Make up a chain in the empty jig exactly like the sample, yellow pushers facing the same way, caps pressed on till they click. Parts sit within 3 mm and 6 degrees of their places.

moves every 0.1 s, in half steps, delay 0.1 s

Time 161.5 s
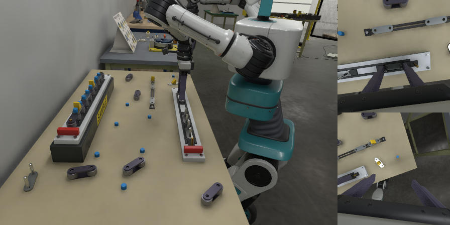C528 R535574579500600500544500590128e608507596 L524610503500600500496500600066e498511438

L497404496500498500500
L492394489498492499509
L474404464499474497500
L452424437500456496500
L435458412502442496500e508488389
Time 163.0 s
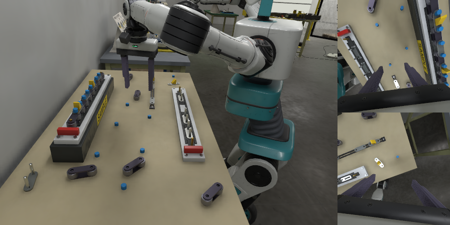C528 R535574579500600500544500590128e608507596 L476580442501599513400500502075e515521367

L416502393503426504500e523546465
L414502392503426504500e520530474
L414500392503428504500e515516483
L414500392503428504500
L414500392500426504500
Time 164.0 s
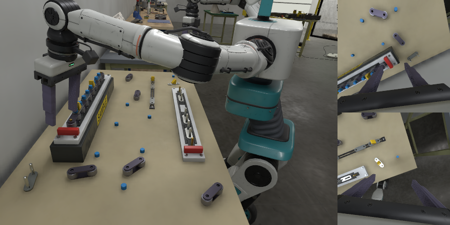C528 R535574579500600500544500590128e608507596 L432580386480598507474502403075e517528363

L427538406496438507500
L449566433496458507500
L471586465495478504500
L488584485496490503500
L495570497
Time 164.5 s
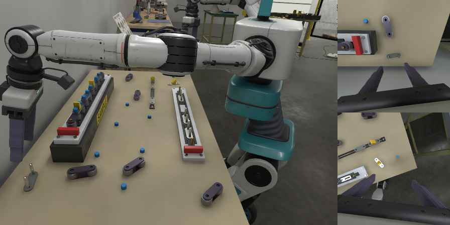C528 R535574579500600500544500590128e608507596 L416597365476597495522500403075e507532372

L497540501
L498512499
hold
hold
L502518501
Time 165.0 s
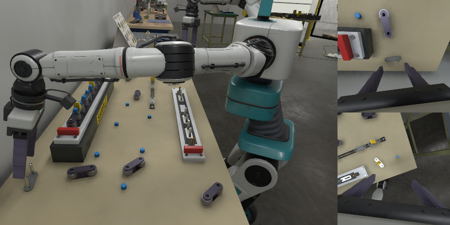C528 R535574579500600500544500590128e608507596 L416604365475597494523500403075e507533372

L504536502499502502500
L504542502
L502538501
L500524500
L500510500
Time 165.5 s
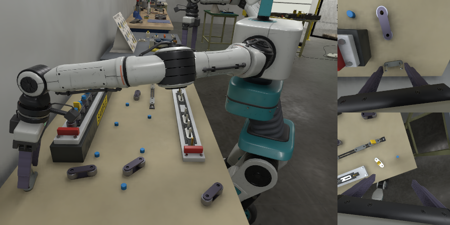C528 R535574579500600500544500590128e608507596 L416613365475597494522499402075e508536371

hold
hold
L500500500500500500471
hold
hold
hold
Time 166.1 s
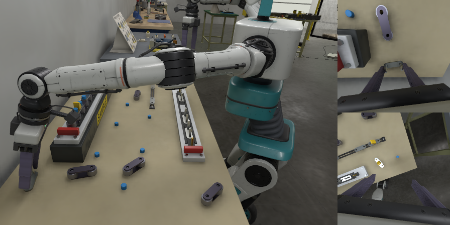C528 R535574579500600500544500590128e608507596 L416614365475597494522500402058e508537371

hold
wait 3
L500468500
L500430500
L502402501
L504390502500502500500e501462503
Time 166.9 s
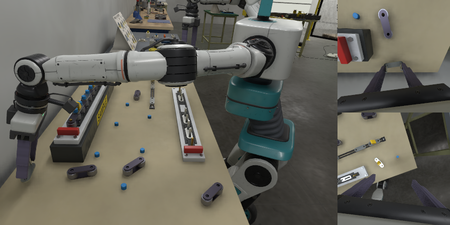C528 R535574579500600500544500590128e608507596 L416603365474596494522500402058e509534370

L511388514500510500500e510458498
L526398532500524500500
L549434557500544500500
L569474579501564498500
L579498591501572498500
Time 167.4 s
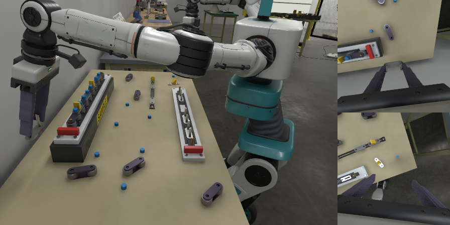C528 R535574579500600500544500590128e608506596 L427578377473596502489499401058e517529362

L582508594501574498500
L582510594502574496500
L584510593502574496500
L585510592501574498500
L585510592501574498500
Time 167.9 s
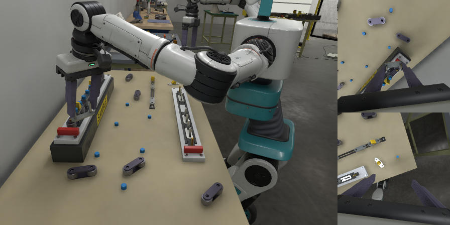C528 R535574579500600500544500590128e608506596 L447580400480596517432499427058e525536356

L585512592502574496500
L585512592502574496500
L586510590502574496500
L588510591501574498500e486482513
L586510590501574498500e481472515
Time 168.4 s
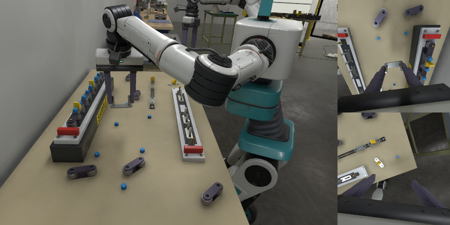C528 R535574579500600500544500590128e608506596 L471583424496597525401499488058e525537355

L587508588501574498500
L588510586502574496500
L586510585502574496500
L585510585501572498500
L586510585503572499500e450454566
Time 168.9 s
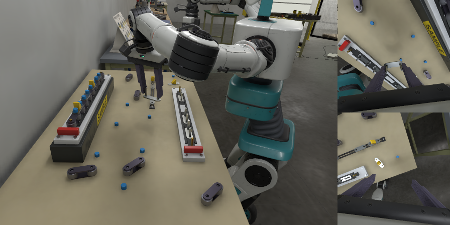C528 R535574579500600500544500590128e608507596 L497585450515597519421500561058e514525367

L586508585504574497500e448452579
L585508585502574496500e446456596
L583514584501572498500e447464610
L577522581503568499500e453476616
L563550562502554496500e460500599
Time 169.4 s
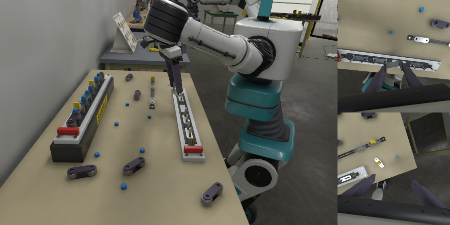C528 R535574579500600500544500590128e608507596 L518588470524597506473501596058e502515388

L541578542502534496500e467522576
L520584522504516497500e478532543
L508572506
L504542502
L502512501500500500500
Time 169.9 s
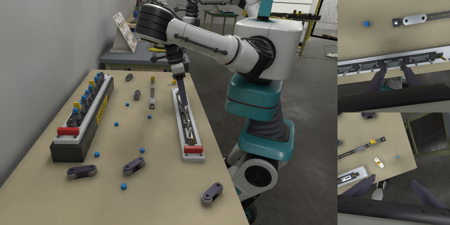C528 R535574579500600500544500590128e608507596 L526607477526596501495500600058e494520406

hold
hold
L500500500
L499504502
L499506502
L499508502
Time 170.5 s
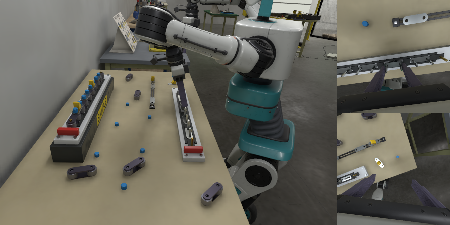C528 R535574579500600500544500590128e608507596 L526608478526596501495500600058e494520406

L500508500
L500508500
L500508500
hold
hold
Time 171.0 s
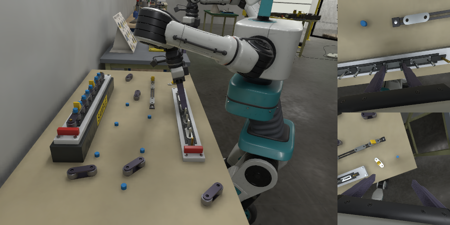C528 R535574579500600500544500590128e608507596 L526610478526596501495500600058e494521407

L500500500
hold
hold
hold
L500500500500500500510
L500500500500500500508
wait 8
L500468500
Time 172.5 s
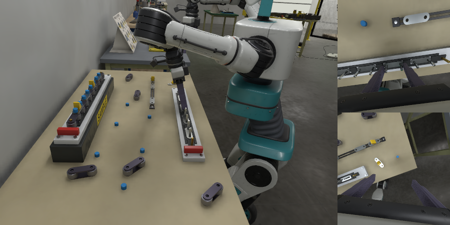C528 R535574579500600500544500590128e608507596 L526609478526596501495500600066e494521407

L497436501
L483420511501488503500
L464422522500472504472e516460490
L441458535498454508500
L423502548495438509500
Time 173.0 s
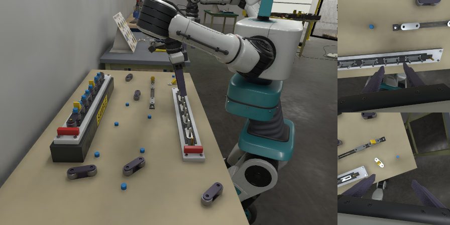C528 R535574579500600500544500590128e608507596 L520592481523597505480499598065e497513405

L411524553494432511500
L409526554494430512500e497488550
L410526552492428511500e499488558
L408526551493428510500e499494567
L408526551491428509500
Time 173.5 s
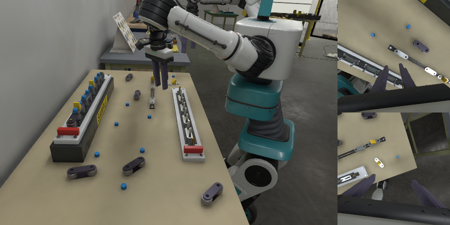C528 R535574579500600500544500590128e608507596 L496598496509599509423501564038e496511420

L410526548489428508500
L415526546490432506500
L424526542490440506500
L449532530492458503500
L472536515496476503500
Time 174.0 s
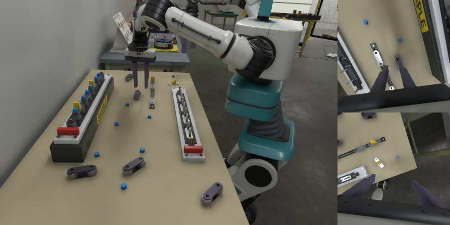C528 R535574579500600500544500590128e608507596 L474604508501600502401501511038e497516438

L488524505
hold
hold
L500516500
L500532500
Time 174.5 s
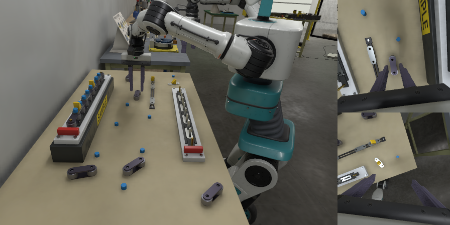C528 R535574579500600500544500590128e608507596 L471609510500600500400500500038e497520443

L502536501
L502532501
L500522500
L500510500
L500502500
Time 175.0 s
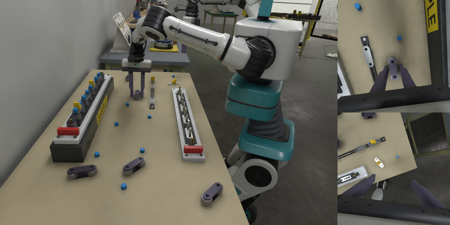C528 R535574579500600500544500590128e608507596 L471617510500600500400500501038e496524444

L500500500500500500472
hold
L500500500
hold
hold
hold
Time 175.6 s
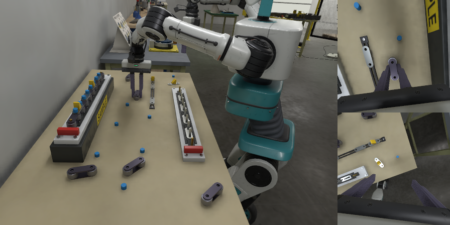C528 R535574579500600500544500590128e608507596 L471617510500600500400500501022e496524444

hold
hold
L506478501
L519458503
L548454507500498500500e512456495
L580462510e517448498
